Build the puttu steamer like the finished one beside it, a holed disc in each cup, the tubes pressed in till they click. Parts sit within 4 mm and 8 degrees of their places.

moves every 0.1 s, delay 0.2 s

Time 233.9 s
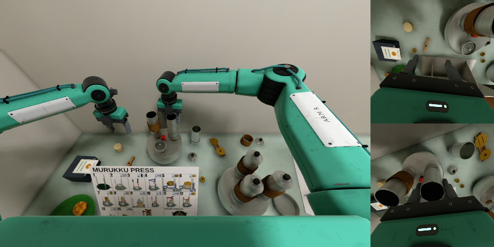C547 R480620364500600500599500489068e567552335 L422615343500600500599500490071e349559286 E500547

R501497499 L501498499
R501491499 L501494499
R501483499 L503488499
R502471499 L509480501
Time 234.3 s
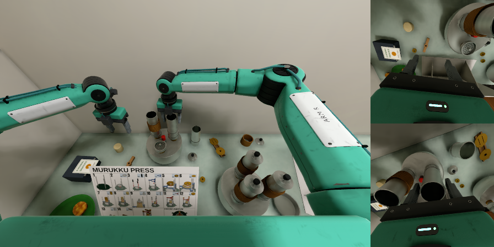C547 R480620364500600500599500489068e567551335 L422615343500600500599500490071e349559286 E500547

R504464499 L516475504
R516471500e511485497 L528476507
R531485502500500500503e524491496 L537480510
R544499503e537499494 L542486512
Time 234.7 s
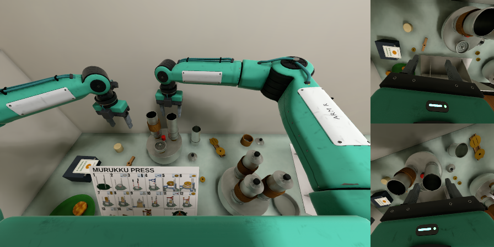C547 R481607364500600500599500489068e569546334 L427606345500600500599500490071e352557289 E500547

R551510503500500500504e543505492 L544492513
R552516503e542509491 L544497513
R551518502e541510489 L543499512
R551518502 L542500512
